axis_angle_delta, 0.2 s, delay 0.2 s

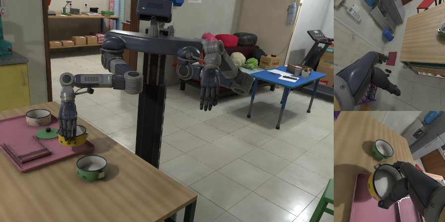R 503 -261 96, -1 0 -100, 91 41 0, 96, tips 16 -13 121, 21 118 116, 4 117 119, -13 113 118, -27 109 99. L 478 303 314, 0 0 -100, -100 0 0, 96, tips 15 12 123, 21 -106 124, 4 -106 125, -13 -107 122, -28 -104 102. Base. Camera 1684 264 748, -92 -8 -38, -13 99 9

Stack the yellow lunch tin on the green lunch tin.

right position: 6.7 7.0 1.9; rotation: -0.02 -0.01 -1.00 17.9; thumb: 0.0 3.0 0.3; index: -0.1 -1.5 0.6; middle: 0.0 -1.1 0.2; ring: 0.0 -0.3 0.1; little: -0.1 0.2 -0.2
left position: 0.0 0.0 0.0; rotation: 0.21 -0.97 -0.10 0.1
